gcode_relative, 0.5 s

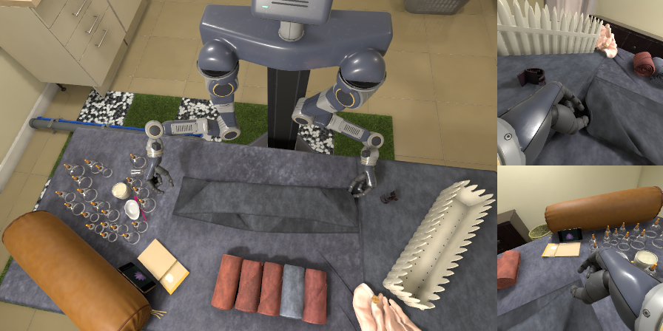R 383 -431 155, 43 56 -71, 75 -66 -6, 17, tips 15 24 124, 15 69 125, 6 44 74, -10 40 66, -22 39 60. L 252 337 14, 50 -54 -67, -68 -73 8, 4, tips 15 -33 124, 16 -61 125, 7 -43 75, -10 -40 66, -22 -39 60. Camera 653 18 1135, -38 -13 -92, -16 99 -7

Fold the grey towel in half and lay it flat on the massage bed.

T1 G91 G1 X0.0 Y0.0 Z0.0 A0.0 B0.0 C0.0 S17.5
T2 G91 G1 X0.3 Y-8.9 Z0.3 A-2.0 B1.3 C1.1 S4.2
